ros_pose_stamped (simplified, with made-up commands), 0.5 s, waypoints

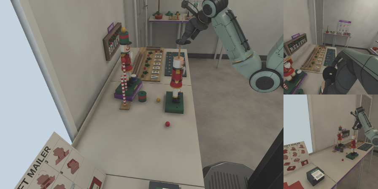R 499 -233 408, 46 -7 -88, -16 -99 0, 32, tips 21 21 133, 21 91 134, 8 54 76, -14 51 68. Base. Camera 500 655 739, 19 -77 -61, -98 -21 -3
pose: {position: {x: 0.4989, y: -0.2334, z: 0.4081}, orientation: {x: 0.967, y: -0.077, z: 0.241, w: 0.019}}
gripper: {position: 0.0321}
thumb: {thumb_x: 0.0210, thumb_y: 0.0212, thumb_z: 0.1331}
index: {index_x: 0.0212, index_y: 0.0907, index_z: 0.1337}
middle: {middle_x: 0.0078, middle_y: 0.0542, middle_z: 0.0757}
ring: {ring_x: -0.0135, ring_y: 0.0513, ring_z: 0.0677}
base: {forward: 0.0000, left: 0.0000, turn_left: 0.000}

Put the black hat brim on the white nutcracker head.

pose: {position: {x: 0.5054, y: -0.2298, z: 0.3979}, orientation: {x: 0.967, y: -0.076, z: 0.241, w: 0.018}}
gripper: {position: 0.0171}
thumb: {thumb_x: 0.0218, thumb_y: 0.0309, thumb_z: 0.1309}
index: {index_x: 0.0224, index_y: 0.0816, index_z: 0.1316}
middle: {middle_x: 0.0077, middle_y: 0.0542, middle_z: 0.0765}
ring: {ring_x: -0.0135, ring_y: 0.0514, ring_z: 0.0685}
